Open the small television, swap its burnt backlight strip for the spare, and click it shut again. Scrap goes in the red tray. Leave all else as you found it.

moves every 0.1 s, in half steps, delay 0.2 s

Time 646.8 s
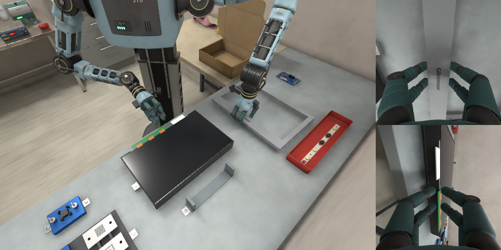C550 R468649384560536429523407472006t518489631i519512630m481511631r481489631e362618445 L558654390504600503578495563037t519527631i519474631m481474631r481527631e578541431

R449472474538498532500t500499500i500501501 L450440470502536498500
R441474465533498529500r500499500 L438468460502546500500
R440478459529498526500e474454433 L435484454500548500500
R444484457523500518500 L431492455500550500500
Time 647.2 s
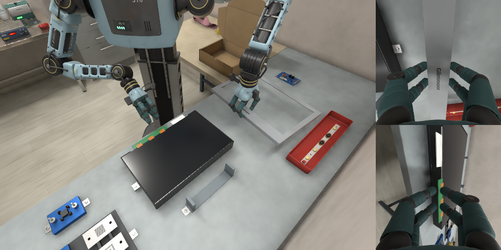C550 R461645381552558438537419455006t518489631i519511631m481510631r481490631e358614434 L553640387505600503584495554037t519527631i519474631m481474631r481527631e576534435

R448486458519500515500 L432496457500550500500
R457490465514500512500 L430496459498550500500
R465492473510500509500 L428496459498550500500
R477496484 L423496462498550500500
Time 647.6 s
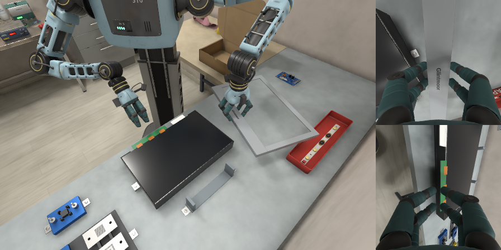C550 R452643374545573448547431445006t518489631i519511631m481511631r481489631e354607425 L543639379505600502596495529037t519527631i519474631m481474631r481527631e578542430

L419496467500550500500
L412498472500550498500
R498498500 L407498477498550498500
L400498485498550500500
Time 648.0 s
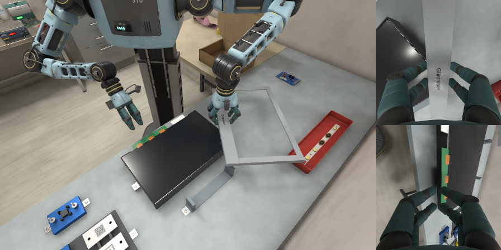C550 R448642371542576451549435442006t518489631i519511631m481511631r481489631e352604423 L531639373505600501600495501037t519527631i519474631m481474631r481527631e579555422

L393498490498550500500e459604438
L386498497500550500500e446600430
L381498502500550498500
L375498507498550498500
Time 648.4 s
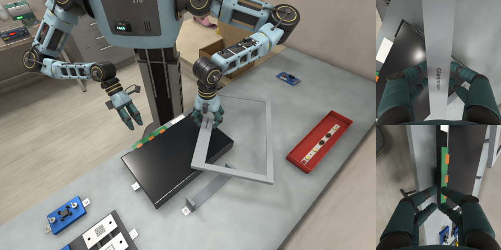C550 R448642370542576451549436442006t518489631i519511631m481511631r481489631e352604422 L516639369505600499596495473037t519527631i519474631m481474631r481527631e575573413

L374498509498550500500
L378498513498548500500
L387500513498544500500
L396502512498538500500
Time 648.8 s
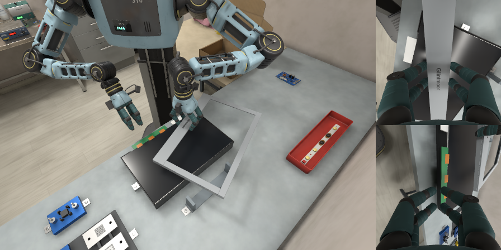C550 R448642370542576451549435442006t518489631i519511631m481511631r481489631e352604422 L496639370505600498585495447037t519527631i519474631m481474631r481527631e563588401

L411508511498534500500
L433518509500526500500
L454530506500518500500
L474534504
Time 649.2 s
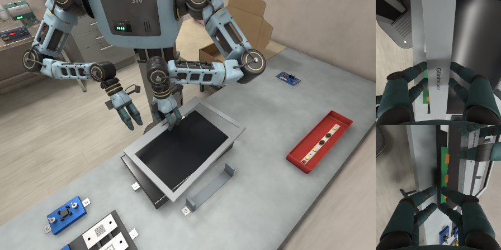C550 R448642370542576451549435442006t518489631i519511631m481511631r481489631e352604423 L479640371504600496570495429037t519527631i519474631m481474631r481527631e549597392

L489532504
L496522503
hold
hold
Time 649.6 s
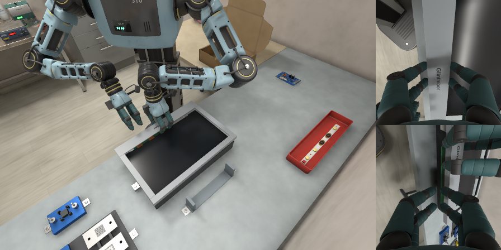C550 R447642370542576451549435442006t518489631i519511631m481511631r481489631e352604423 L473645372504600497565495424037t519527631i519474631m481474631r481527631e544599391

hold
hold
hold
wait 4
R502498502
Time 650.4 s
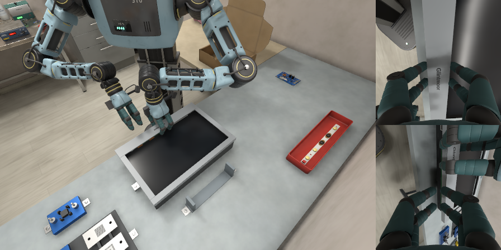C550 R447642370542576451549435442006t518489631i519511631m481511631r481489631e352604423 L473646372503600496565495424037t519527631i519474631m481474631r481527631e545600391

hold
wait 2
L500500502496502499500
hold
L500504502496502499500
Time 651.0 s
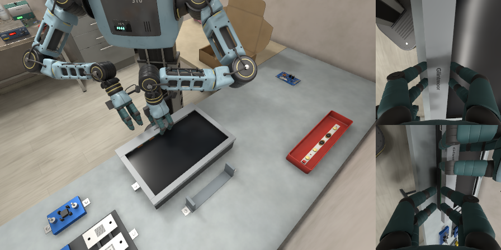C550 R448642370542576451549435442006t518489631i519511631m481511631r481489631e353604422 L473646372504600496565495424037t519527631i519474631m481474631r481527631e545600391

L500504502
L500508502
L500508502
L500508502
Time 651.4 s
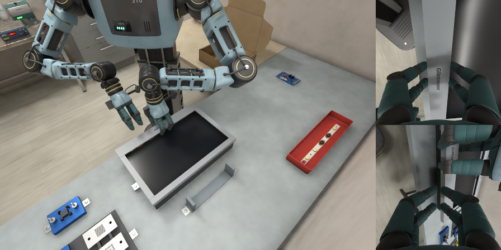C550 R448642370542576451549435442006t518489631i519511631m481511631r481489631e353604422 L473647372504600495564493423037t519527631i519474631m481474631r481527631e545600392

L500508502
L500506502
L500506502t500492498i500513497m500513497r500487497
Lt500497499i500504499m500504499r500495499
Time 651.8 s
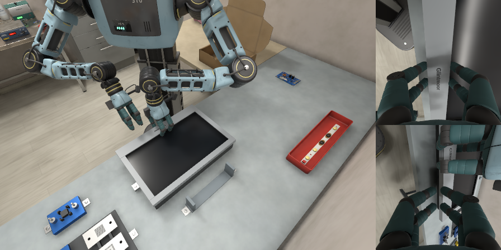C550 R448642370542576451549435442006t518489631i519511631m481511631r481489631e353604422 L473649372504600495564493423037t519527631i519474631m481474631r481527631e545600392

L500502502t500501500i500499500m500499500r500501500
Lt500503500i500497500m500497500r500503500
Lt500504500i500496500m500496500r500504500
L500500502t500504500
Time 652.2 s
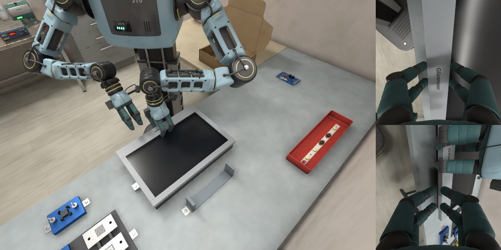C550 R448642370542576451549435442006t518489631i519511631m481511631r481489631e353604422 L473649372504600495564493423040t519528631i519472631m481472631r481528631e545600392

Lr500503500
Lt500502500
Lt500501500
hold
L500496502i500499500m500499500
L500482502
L502466500t500495500i500505500m500505500r500494500
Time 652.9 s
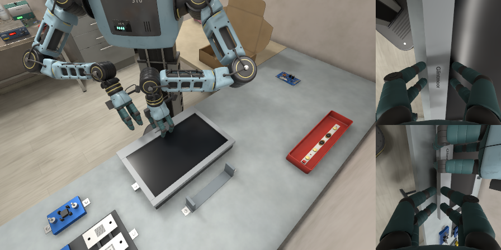C550 R448642370542576451549435442006t518489631i519511631m481511631r481489631e353604422 L473650372504600494564493423047t519533630i519469631m481469631r481532631e545600392

L514452489495500497500t500489501i500511501m500511501r500488501
L532448476491500493500t500488500i500511500m500511500
L556460458486500488500t500488500i500512500m500512500r500488500
L576476445483500485500t500488500i500512500m500512500r500487500
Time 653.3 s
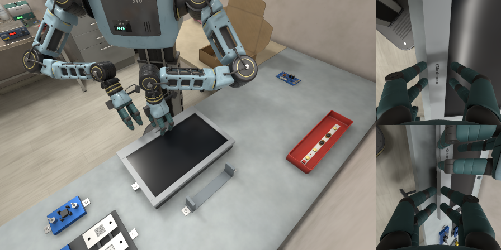C550 R448642370542576451549435442006t518489631i519511631m481511631r481489631e353604422 L473645371504600494564492423039t519528631i519473631m481473631r481528631e545599391

L586488435479500481500t500497499i500505499m500505499r500494498
L593494429476500480500t500497500i500503500m500503500r500496500
L593496429476500480500t500497499i500504498m500504498r500495498
R500500502500500502500 L593496427476498480500t500492498i500511496m500511496r500489496
